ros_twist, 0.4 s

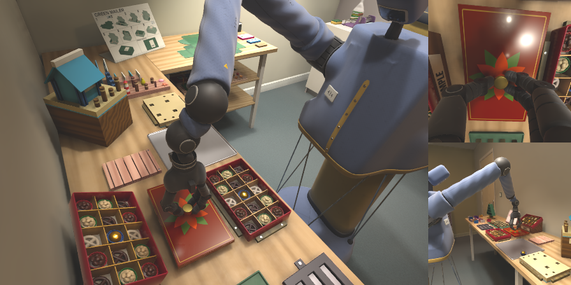R 771 178 59, 0 1 -100, -98 -18 0, 19, tips 0 -21 176, 15 20 178, -15 20 178. Base. Camera 855 599 674, -26 -71 -65, -95 31 5

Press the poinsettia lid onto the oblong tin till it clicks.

twist: {linear: {x: -0.078, y: -0.008, z: 0.089}, angular: {x: 0.00, y: 0.00, z: 0.02}}
gripper: {position: 0.004}
thumb: {thumb_x: 0.000, thumb_y: 0.000, thumb_z: 0.000}
index: {index_x: 0.000, index_y: 0.000, index_z: 0.000}
middle: {middle_x: 0.000, middle_y: 0.000, middle_z: 0.000}
cmd_vel: {linear: {x: 0.000, y: 0.000}, angular: {z: 0.000}}
